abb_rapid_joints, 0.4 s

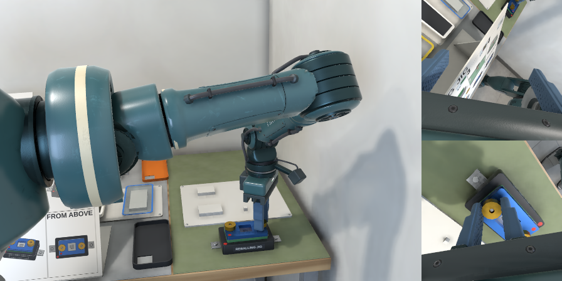R joints 16 99 -48 103 -88 57 131, 306 -526 904, 0 0 -100, -83 56 1, 25. L joints 73 33 -45 102 -72 87 5, 426 35 1211, -11 -73 -68, -87 -26 41, 110. Torso joints 463. Base. Camera -497 -271 1435, 91 -17 -37, -20 -98 -4
T_ROB_R: MoveAbsJ [15.7,98.9,-47.7,102.6,-87.6,57.4,130.9], vmax, fine, tool0;
T_ROB_R: g_MoveTo 24.5;
T_ROB_L: MoveAbsJ [73.2,32.9,-45.0,101.7,-71.9,87.2,4.7], vmax, fine, tool0;
T_ROB_L: g_MoveTo 110.0;
Set_torso [463.2];
Set_base [0.0,0.0,0.0];

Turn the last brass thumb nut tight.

T_ROB_R: MoveAbsJ [15.6,98.9,-47.8,102.6,-87.6,57.3,131.4], vmax, fine, tool0;
T_ROB_R: g_MoveTo 75.9;
